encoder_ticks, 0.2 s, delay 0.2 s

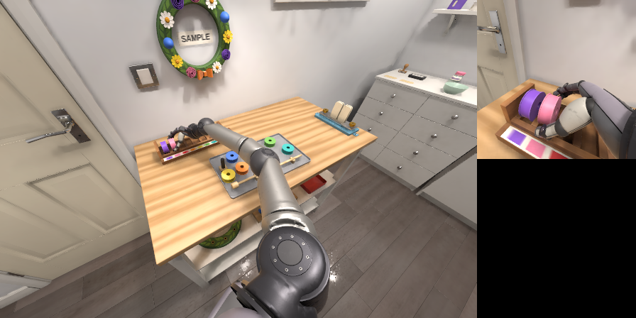R joints 71 54 113 56 -70 -37 16, 688 -305 50, 29 66 -69, 94 -32 9, 65, tips 12 0 105, 20 78 106, 6 78 105, -8 34 55. Torso joints 693. Base. Head -50 45. Camera 103 -65 518, 45 -54 -71, -77 -64 0
2852,2657,3337,2681,1252,1629,2227,65,12,0,105,20,78,106,6,78,105,-8,34,55,693,0,0,2048,1474,2565

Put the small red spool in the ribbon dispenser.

2857,2662,3334,2689,1249,1627,2235,65,12,0,105,20,79,106,6,78,105,-8,34,56,693,0,0,2048,1474,2564
